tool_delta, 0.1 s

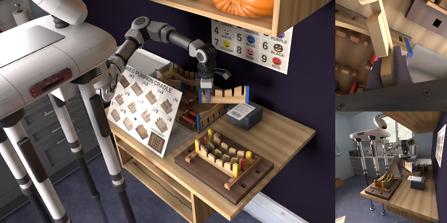R 82 867 1165, 0 100 0, -16 0 -99, 9. Base. Camera 1034, -7 62 78, 99 11 0

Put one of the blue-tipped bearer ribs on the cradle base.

R518530500499501519491 B500500500
